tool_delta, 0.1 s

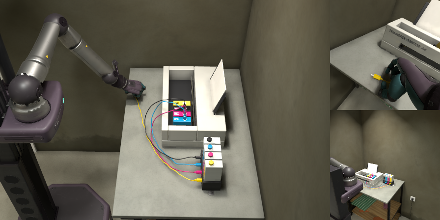R -158 1427 1466, -4 96 29, 99 0 12, 14, tips 17 27 106, 17 68 108, 6 43 74, -10 40 66, -22 39 60. Base. Camera 1448, 0 73 69, 100 0 0

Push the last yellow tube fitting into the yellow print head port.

R511500522500500500501t500500500i500499500m500500500r500500499l500500501 B500500500
